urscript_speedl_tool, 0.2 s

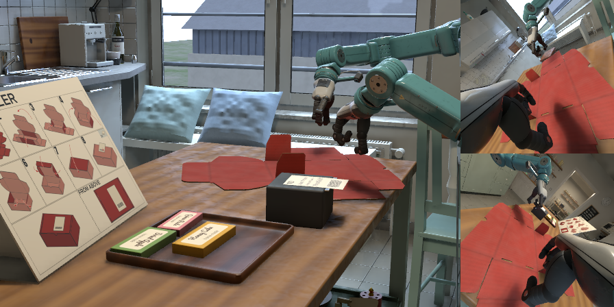R 253 317 1813, -6 99 -13, -37 -14 -92, 27, tips 16 18 106, 16 76 108, 7 43 74. L 270 316 1493, -7 99 12, 47 14 -87, 26, tips 16 -18 106, 16 -76 108, 6 -43 74. Base. Camera 1253, 0 21 98, 100 0 0

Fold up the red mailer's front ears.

speedl(in_tool([0.173, -0.122, 0.051, 0.01, 0.07, -0.44]), a=5) # right
rq_move(184) # right
set_thumb([0.000, 0.000, 0.000]) # right
set_index([0.000, 0.000, 0.000]) # right
set_middle([0.000, 0.000, 0.000]) # right
speedl(in_tool([0.171, 0.121, 0.048, 0.00, 0.05, 0.44]), a=5) # left
rq_move(184) # left
set_thumb([0.000, 0.000, 0.000]) # left
set_index([0.000, 0.000, 0.000]) # left
set_middle([0.000, 0.000, 0.000]) # left
set_base([0.000, 0.000, 0.00])
